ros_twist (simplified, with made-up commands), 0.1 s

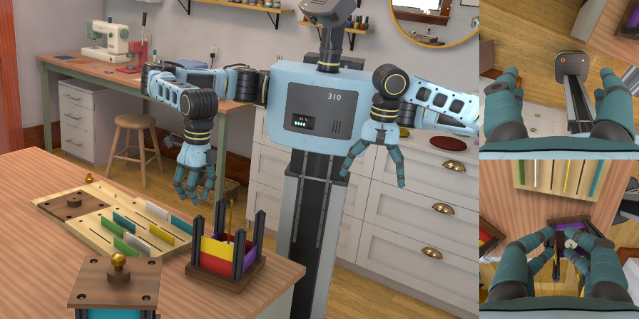R 497 -224 194, 1 0 -100, -96 28 -1, 14, tips 19 -15 131, 19 15 131, -19 15 131, -19 -15 131. L 370 169 277, 0 0 -100, 0 -100 0, 112, tips 19 66 131, 19 -66 131, -19 -66 131, -19 66 131. Base. Camera 1513 147 712, -90 -24 -36, -28 96 8

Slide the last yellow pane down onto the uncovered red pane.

right_twist: {linear: {x: -0.090, y: -0.180, z: -0.116}, angular: {x: -0.02, y: -0.05, z: -0.20}}
right_gripper: {position: 0.014}
right_thumb: {thumb_x: 0.000, thumb_y: 0.000, thumb_z: 0.000}
right_index: {index_x: 0.000, index_y: 0.000, index_z: 0.000}
right_middle: {middle_x: 0.000, middle_y: 0.000, middle_z: 0.000}
right_ring: {ring_x: 0.000, ring_y: 0.000, ring_z: 0.000}
left_twist: {linear: {x: 0.000, y: -0.004, z: 0.000}, angular: {x: 0.00, y: 0.00, z: 0.00}}
left_gripper: {position: 0.112}
left_thumb: {thumb_x: 0.000, thumb_y: 0.000, thumb_z: 0.000}
left_index: {index_x: 0.000, index_y: 0.000, index_z: 0.000}
left_middle: {middle_x: 0.000, middle_y: 0.000, middle_z: 0.000}
left_ring: {ring_x: 0.000, ring_y: 0.000, ring_z: 0.000}
cmd_vel: {linear: {x: 0.000, y: 0.000}, angular: {z: 0.00}}
